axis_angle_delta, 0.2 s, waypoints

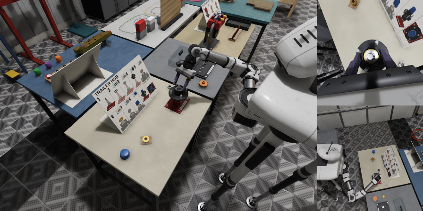R 651 -32 169, 1 50 -87, 100 -1 0, 60. Base. Camera 192 643 944, 44 -47 -77, -73 -68 0

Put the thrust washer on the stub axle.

position: -0.2 -0.3 2.5; rotation: -0.52 -0.48 -0.71 0.7
base: 0.0 0.0 0.0
